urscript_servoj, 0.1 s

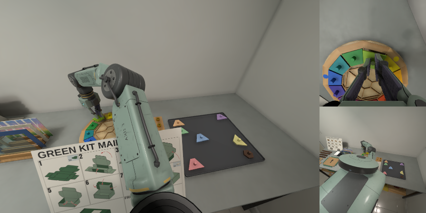R joints -23 121 -135 62 141 -72 173, 690 453 861, 0 0 -100, 95 -33 0, 10. Torso joints 609. Base. Camera 240 10 1348, 76 10 -64, 12 -99 0
servoj([-0.4004, 2.1058, -2.3621, 1.0836, 2.4531, -1.2643, 3.0138])
rq_move(233)
set_torso([0.609])
set_base([0.000, 0.000, 0.0000])

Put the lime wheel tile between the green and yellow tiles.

servoj([-0.4133, 2.1015, -2.4072, 1.1006, 2.4773, -1.2210, 3.0149])
rq_move(255)
